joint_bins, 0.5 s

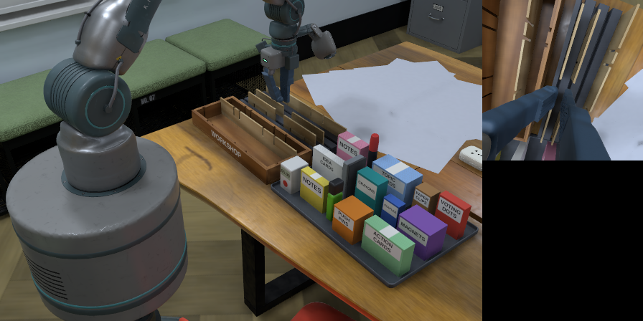R joints 10 39 101 -1 40 101, 579 -101 862, -1 -1 -100, 94 -35 -1, 10. Torso joints 162. Base. Camera -513 -756 1556, 66 48 -58, 57 -82 -3

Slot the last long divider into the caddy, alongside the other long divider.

133 160 74 131 152 123 28 128 128 128 128
